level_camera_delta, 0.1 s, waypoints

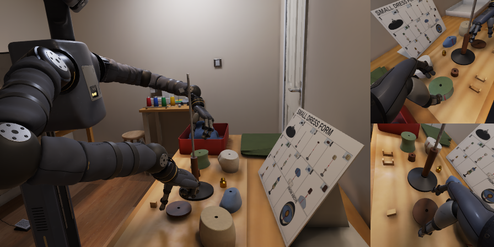R -53 411 683, -16 97 21, 79 0 62, 96, tips 15 -9 124, 24 103 125, 6 103 126, -10 40 66, -22 39 59. L 34 329 1054, -30 90 -32, -72 0 69, 50, tips 15 -14 124, 23 -79 125, 6 -79 125, -10 -40 66, -21 -39 60. Base. Camera 1270, -2 25 97, 100 8 0

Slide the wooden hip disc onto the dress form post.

R500511500500500500499t500500500i500499500m500500500r500500499l500500499 L500500499500500500501t500500500i500499500m500500500r500499499l501500499 B500500500
